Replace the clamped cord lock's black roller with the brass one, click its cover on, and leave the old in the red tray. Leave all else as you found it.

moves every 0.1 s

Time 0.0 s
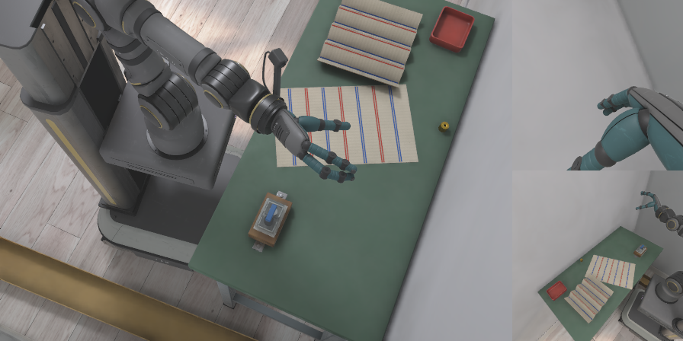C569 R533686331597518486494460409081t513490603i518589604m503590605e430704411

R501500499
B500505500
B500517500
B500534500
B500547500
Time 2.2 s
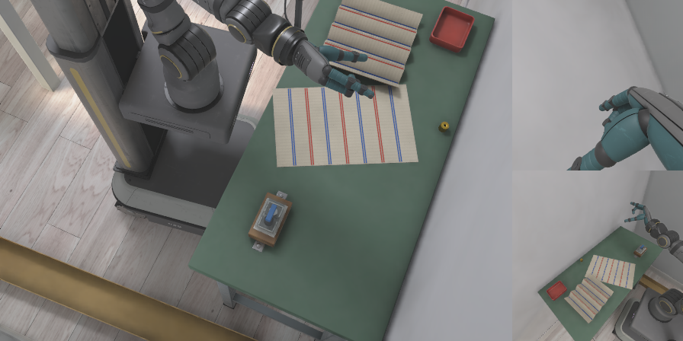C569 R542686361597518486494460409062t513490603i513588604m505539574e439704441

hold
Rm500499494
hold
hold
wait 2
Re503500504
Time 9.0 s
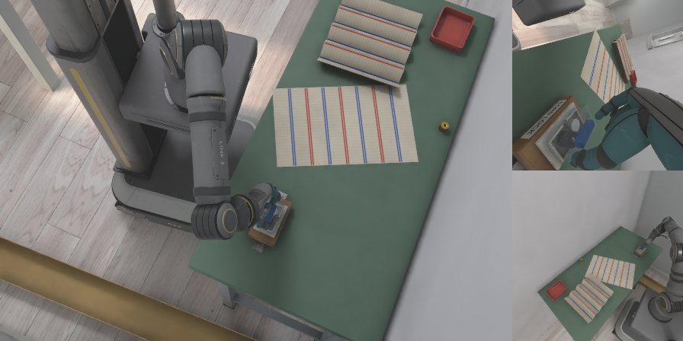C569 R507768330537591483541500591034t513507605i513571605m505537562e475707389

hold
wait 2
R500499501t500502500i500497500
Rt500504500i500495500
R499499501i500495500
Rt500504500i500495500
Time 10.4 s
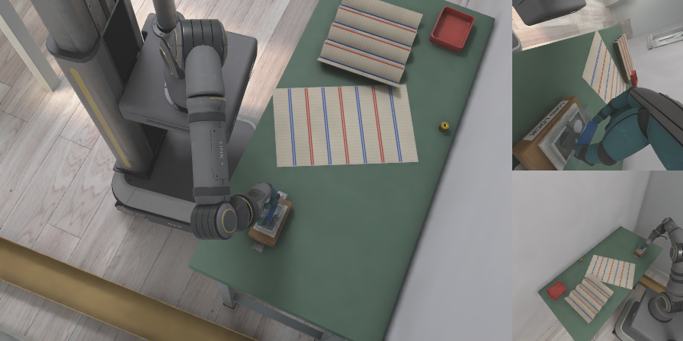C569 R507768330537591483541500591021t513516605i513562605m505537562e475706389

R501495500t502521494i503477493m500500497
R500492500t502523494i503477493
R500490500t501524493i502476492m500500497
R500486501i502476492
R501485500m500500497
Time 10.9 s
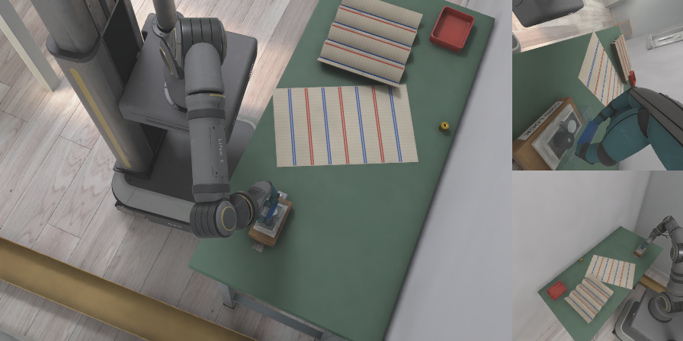C569 R507765331537591483541500591019t513517605i512560605m505537558e475706389

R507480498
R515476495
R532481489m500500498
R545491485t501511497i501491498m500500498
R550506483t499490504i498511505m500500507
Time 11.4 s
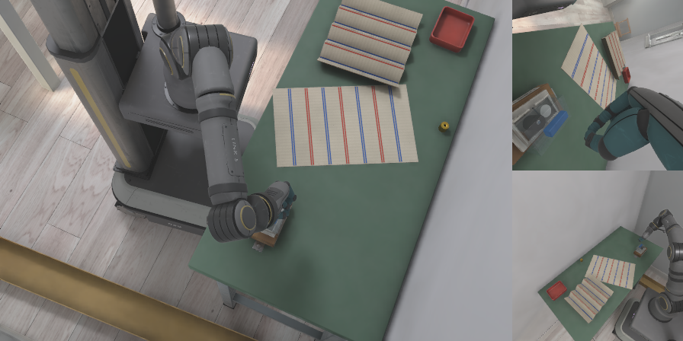C569 R517758327537591483541500591000t513534601i515542601m505537555e477708387

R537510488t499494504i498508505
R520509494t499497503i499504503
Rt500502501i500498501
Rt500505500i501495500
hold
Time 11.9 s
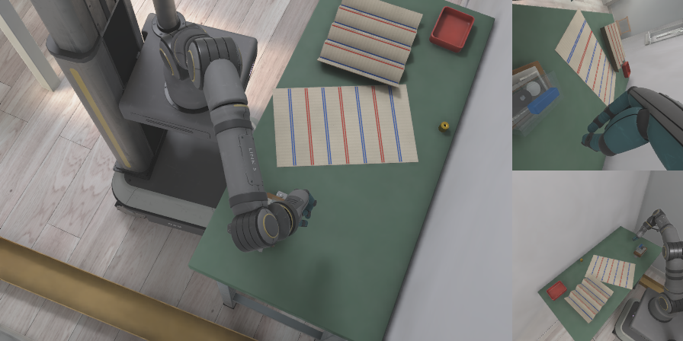C569 R524761325537591483541500591000t513531604i514546606m505537563e481712383

R498499501500500501500t500494500i499507500
R494499502501500502500t500487500i499514500
R489499503t500482500i499519500
R485500504502499503500t500481500i499519500
R483500505502499503500i500513500
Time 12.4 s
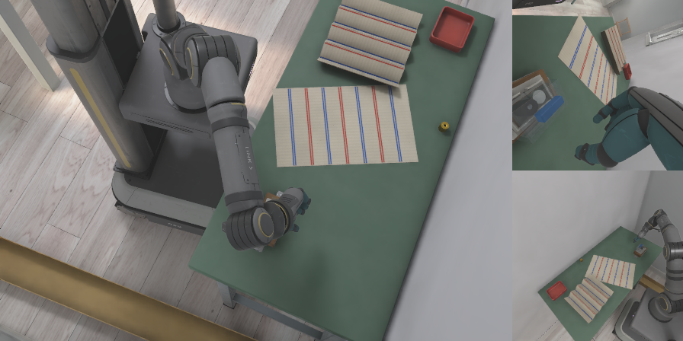C569 R521761326535592485541499591027t513512605i513567606m505537563e480711384

R483500505502499504500
R482499505502499504500
R482499505502499504500
R483500506502499504500
R484502505502499505500
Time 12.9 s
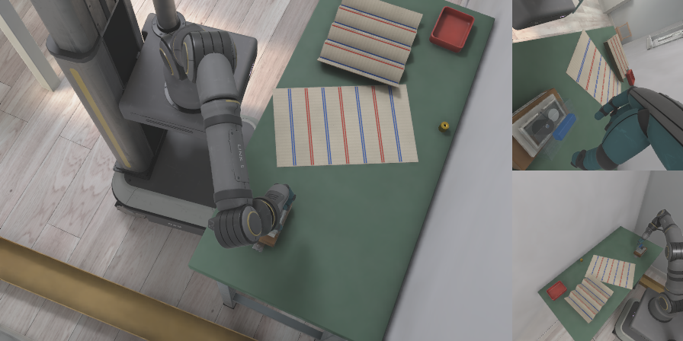C569 R513761328530595488540499592034t513508605i513571606m505537563e479710385

R487505505
R490509503
R494512502501500501500
R497513501
R499512500
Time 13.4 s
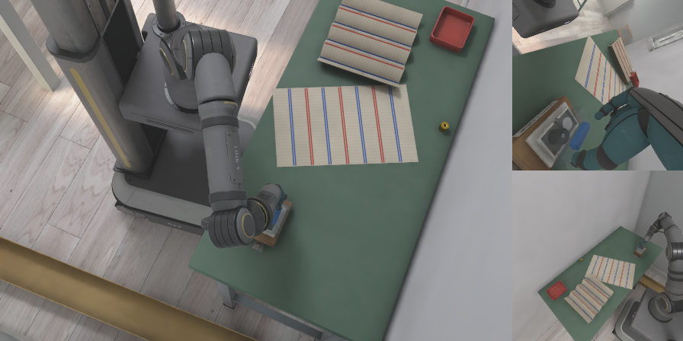C569 R510765329528595489539499592034t513507605i513571606m505537563e478710386

R500511500
R501508500
hold
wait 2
Rt500501500i500501500
Rt500505500i500496500
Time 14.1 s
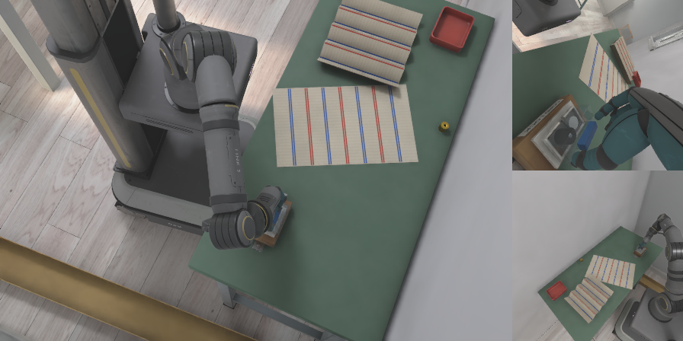C569 R510768329528596490539499592034t513508605i513571606m505537563e479710385

R501500500i500496500
Rt500505500
Rt500504500i500495500
Rt500504500i500495500
Rt500504500i500495500
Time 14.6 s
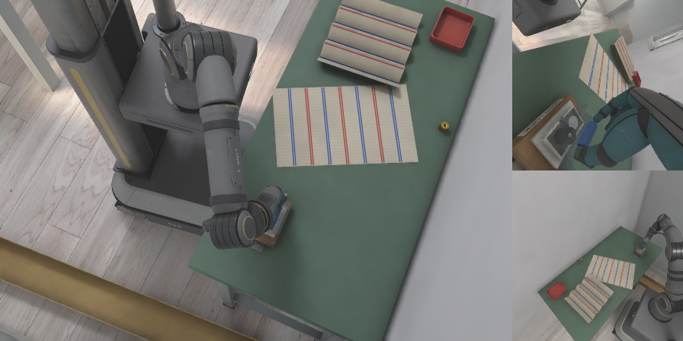C569 R510768329528596489539499592024t513514605i513564606m505537563e479710385

Rt500504500i500494500
Rt500499500i500494500
R500496500t500503499i500496499
R500491501t501509499i501491498m500500498
R499482501499500498500t501516497i501487496m500500497
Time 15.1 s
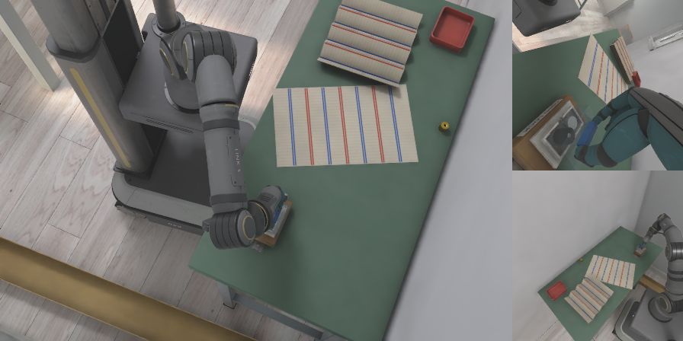C569 R510767329528596489539499592021t513515605i513560606m505537562e479710385

R502476500498501496500t501517496i502486496
R514476496497501493500t501517496i502485496m500500497
R530482491496501491500
R543496486495501490500m500500497
R547510485495502490500t501515497
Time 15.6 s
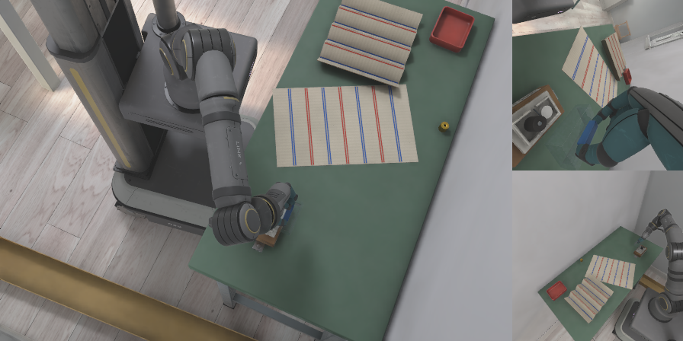C569 R517759327536592485540499592020t513516604i513560605m505537558e479710385

R537527488496502492500
R523539493m500500498
R510541497
R503536499
R500526500t501516497m500500498
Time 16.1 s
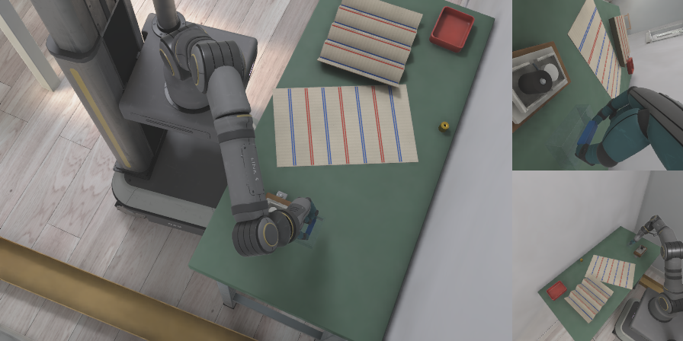C569 R527772324542589481542499591020t513516604i513560605m505537555e483714382

R500517500
R500509500
Rm500501499
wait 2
R500500500t501512498i501488498
R500499500t500504499i500496499
Rt500499500i500501500
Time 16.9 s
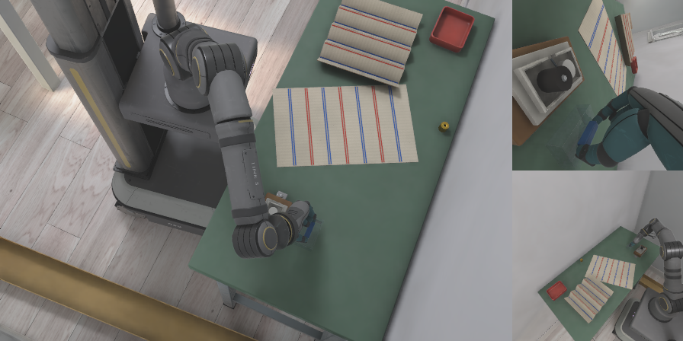C569 R527776324542589481542500591022t512515604i513562605m505538553e483714381

Rt500499500
Rt500498500i500502500
R501498500t500498500i500502500
R501494500t500496500i500504500
R501488500500501500500t500497500m500499502
R500482501500505501500t500499500m500499505
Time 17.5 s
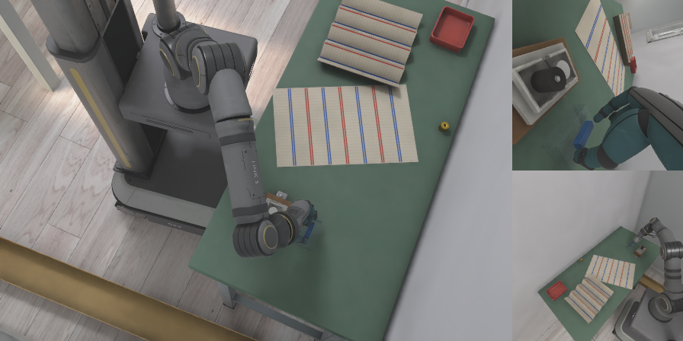C569 R527774324542589481542499591028t512511604i513566605m505537554e483714382

R499476501500510501500m500498506
R495473502501516501500m500499506
R491473503501520501500m500500505
R485478504502522501500m500501503
R479485505501523502500
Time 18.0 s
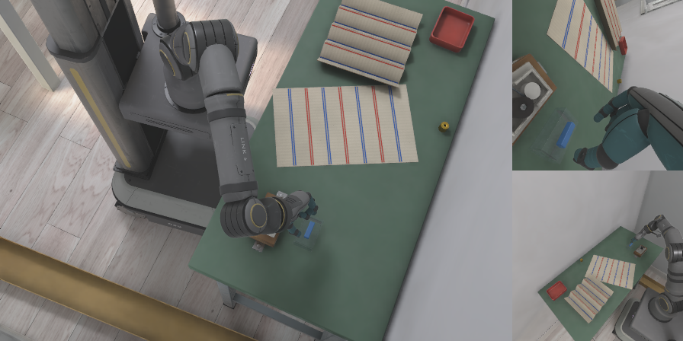C569 R524764324535590473563499578027t512511604i513566605m505536562e479708389

R473492506502523502500
R469496507501523502500
R468499508502522502500
R468502508501521501500
R473507506501518501500
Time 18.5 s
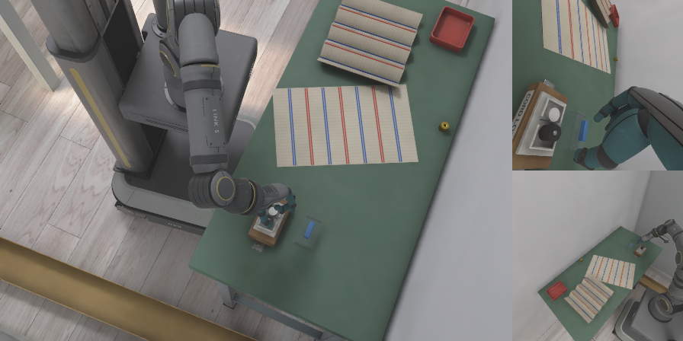C569 R511764327523591465584500554028t512511604i513566605m505537562e472700401

R479513505501513501500
R487520503501508501500
R494524501
R498522500
R500517500
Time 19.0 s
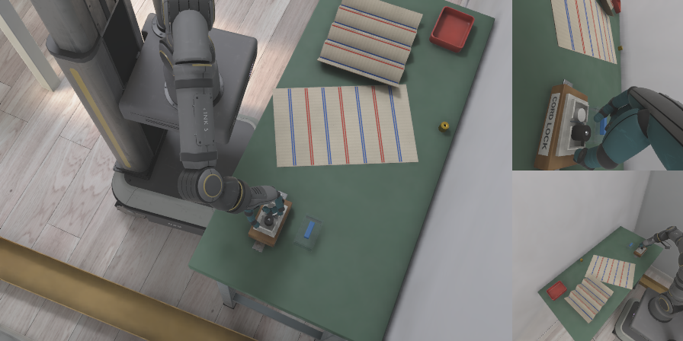C569 R506772328519591464589500546028t512511604i513566605m505537562e470699403

hold
R501504500
hold
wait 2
Rt501503500i500497500
R501500500t501505500i500495500
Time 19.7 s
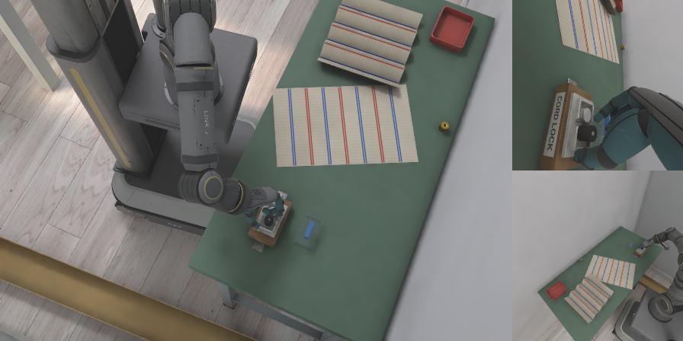C569 R506773328519591464589500546027t512512604i513566605m505537562e470700403

Rt500505500i500495500
Rt500505500i500495500
Rt500504500i500495500
Rt500504500i500495500
Rt500504500i500495500
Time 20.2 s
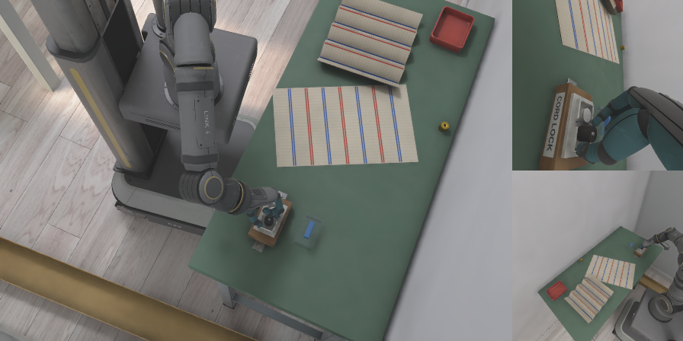C569 R506773328519591464589500546016t513519605i513558605m505537562e470700403

Rt500504500i500495500
Rt500505500i500495500
R501499500t500505500i500495500
R501494500t500505500
R500489500t500501500i500498500
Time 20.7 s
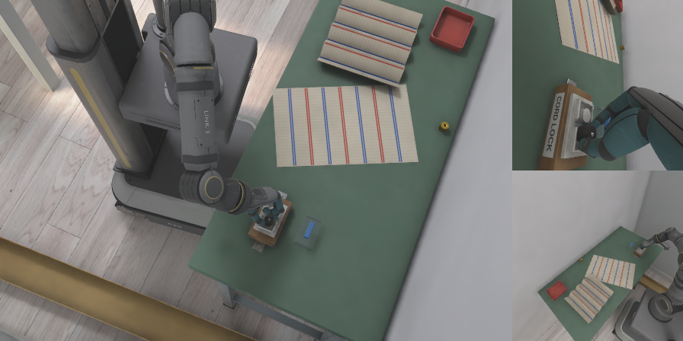C569 R506773328519591464589500546008t513524605i513553606m505537562e470700403

R500482500t500506498i501493498
R502478502500499500500t501511497i502488496m500500497
R510476510500497500500t501513496i503485495
R521478521500495500500t501513496
R533484535500494499500t501514496i502486495m500500497
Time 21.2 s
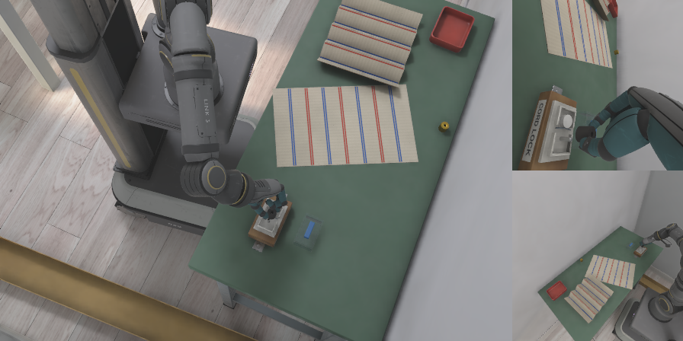C569 R509765331520591464588500548006t513525604i514551606m505537559e468698407

R542492545500493499500
R547497550500493499500m500500497
R549499552500493499500
R549500552500493499500m500500498
R549500553500493499500
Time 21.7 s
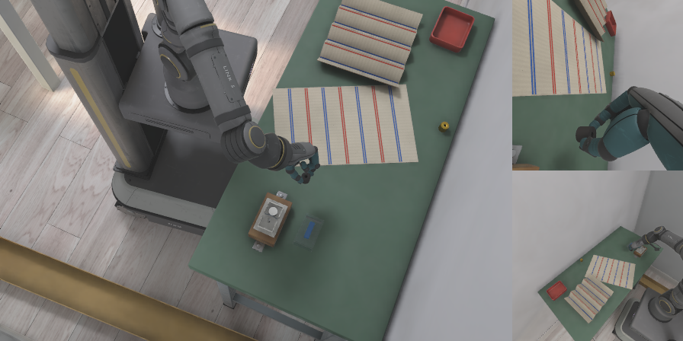C569 R528763350524591466583499556006t512525605i513551605m505537556e463697416

R549500552500493499500m500500498
R549500552500493499500
R549500552500493498500
R549500553500493498500t502514495m500501498
R549500553501493498500
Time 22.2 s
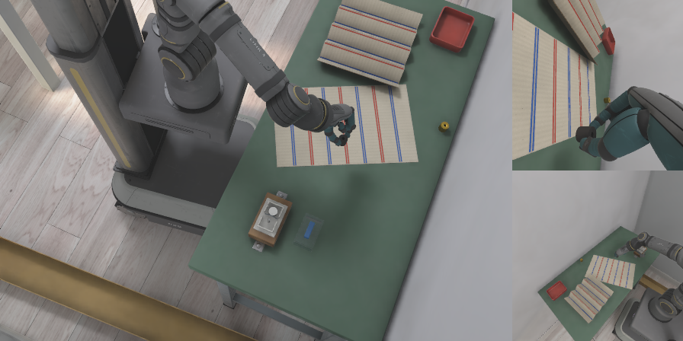C569 R548763372529590468577498564006t513525604i513551605m505537554e462696419

R549500552501493499500
R549500552500493499500
R549499552500493499500
R549499553500493498500
R549499552500493498500
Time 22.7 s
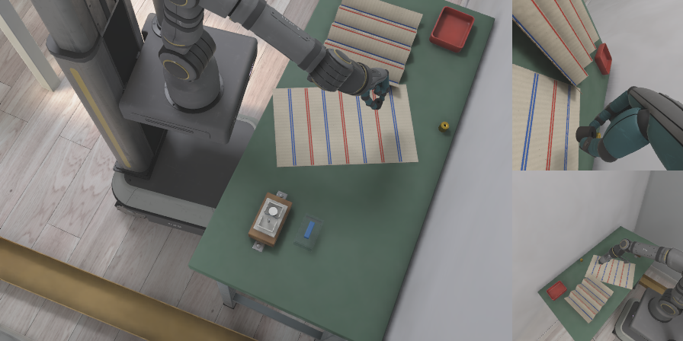C569 R568763393532590471570497571007t513525604i513551605m505538552e469697418

R549500552500493498500
R549500552500493498500
R549500552500493499500
R549500552500493499500
R549500552500493499500
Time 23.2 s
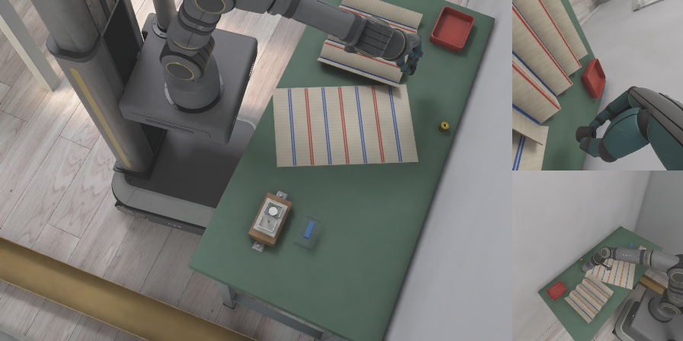C569 R589763415536590474563497578007t513525604i513551605m505538552e483700417

R549499552501493498500
R549499552501493498500
R549500551501493498500e544526518
R549500551500493498500e545531526
R548501551500493498500e545538531
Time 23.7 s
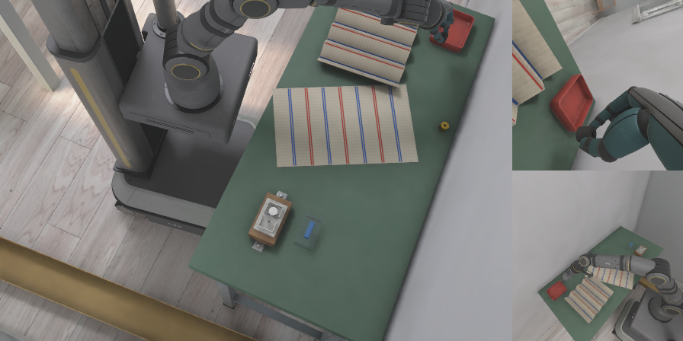C569 R609763436540589479555495583007t513525604i513551605m505538552e501709422

R545505548499494498500e543544530
R540510543500494498500e540548526
R528514530e530538517
R517515518500497499500
R507510507
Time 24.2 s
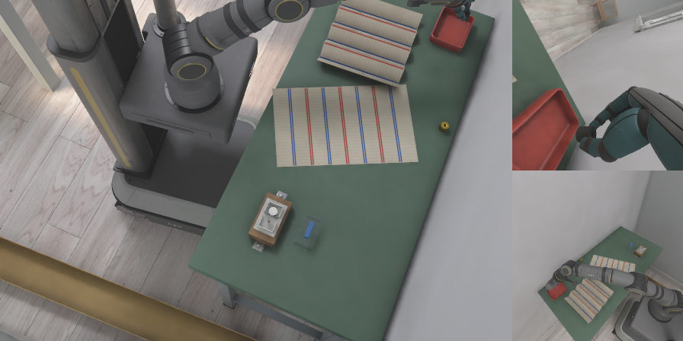C569 R624767453542589482549495587007t513525604i513551605m505538552e516726431

hold
hold
R500500499t503514496
hold
hold
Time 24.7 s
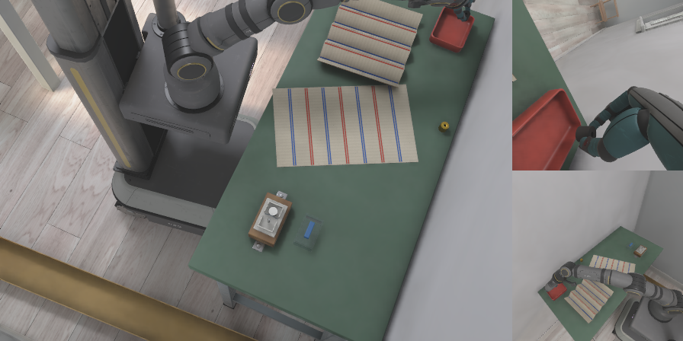C569 R625768453543588482548495587007t514525604i513551605m505538552e516727431

hold
hold
R500498498
hold
hold
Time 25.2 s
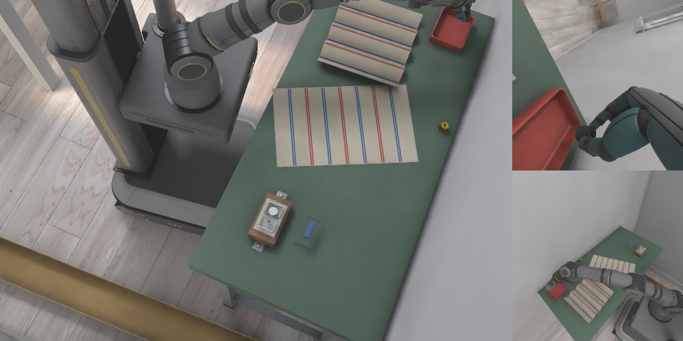C569 R625768453543588482548495587007t514525604i513551605m505538552e516727431

hold
R499499499
hold
hold
R496503498
R493507497
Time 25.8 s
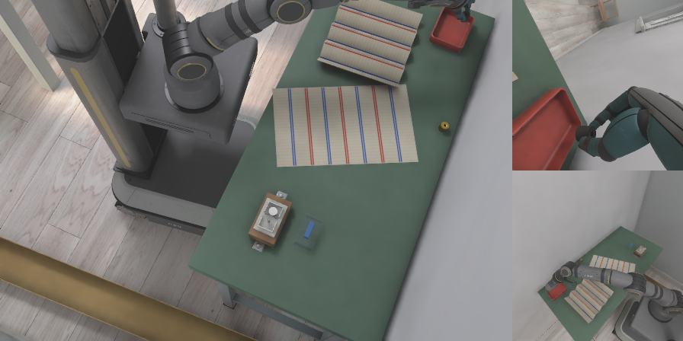C569 R624769453543588482548495587007t514525604i513551605m505538552e516726431

R488516496
R485523496
R488526496t500514496
R492523497
R497517498
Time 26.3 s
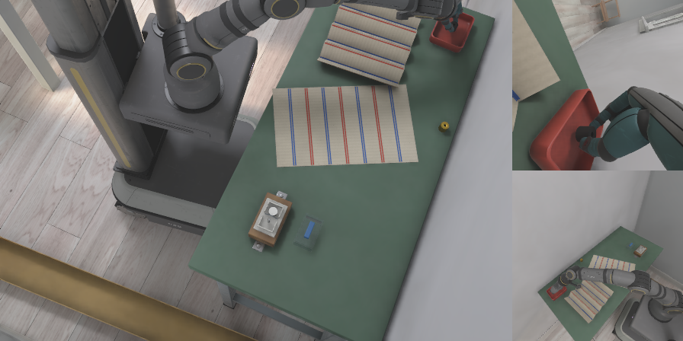C569 R620778451543588482548495587007t513525604i513551605m505538552e513722430

R499512499
hold
hold
hold
hold
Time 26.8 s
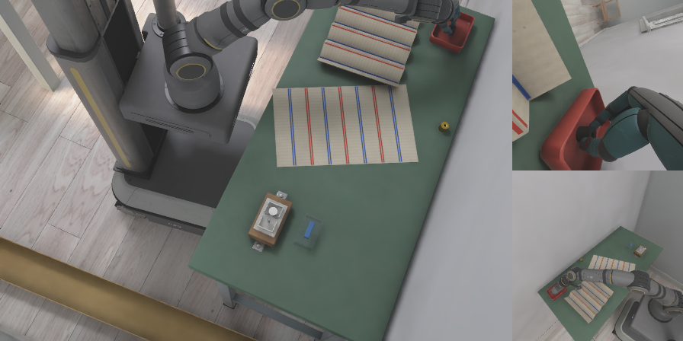C569 R620780452543588482548495587007t513525604i513551605m505538552e513722430

Rt501507498i501493498
Rt501500500i500499500
Rt500499500i500501500
Rt500499500i500502500
R500498499t500498500i500502500
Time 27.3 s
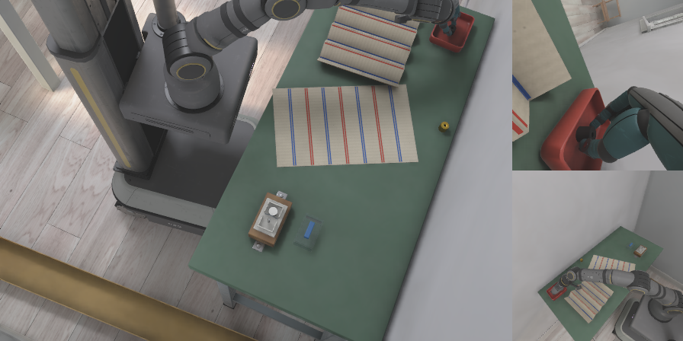C569 R620780452543588482548495587010t512523604i513553606m505538552e513722430

R500497499t500497500i500502500
R500492499t500494500i500507500m500499504
R499486499t500496500
R499473497m500500505
R498463491499501500500m500500505
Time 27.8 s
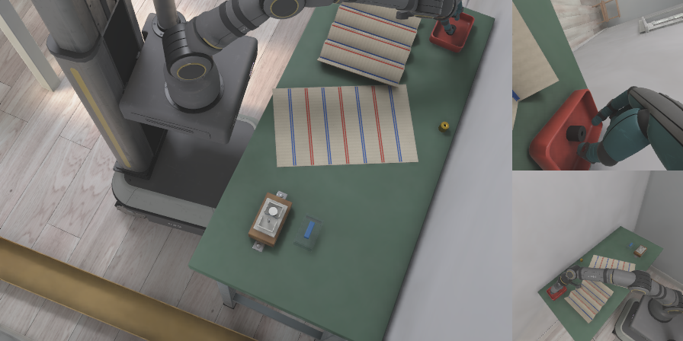C569 R620774451543588482548495587018t512518604i513560606m505537557e513721430

R496463474m500500505
R492472456499501501500m500500504
R490484441499500501500
R488492435499500501500
R488498433499500501500e493491472
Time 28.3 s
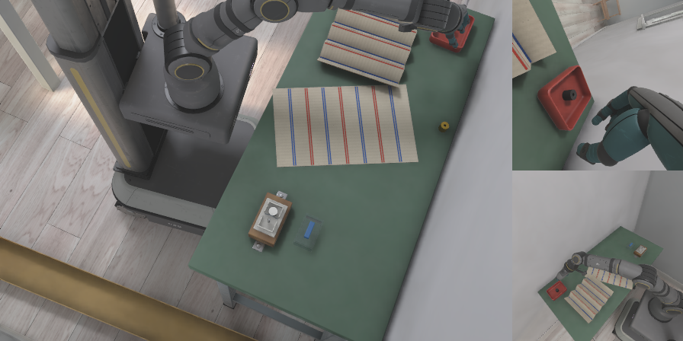C569 R617765432542588480549497587018t512518604i513561606m506537562e509717425

R488499433e494494472
R488500433499500501500e496497473
R488500433498500501500e497499475
R488500432
R488501433499501501500
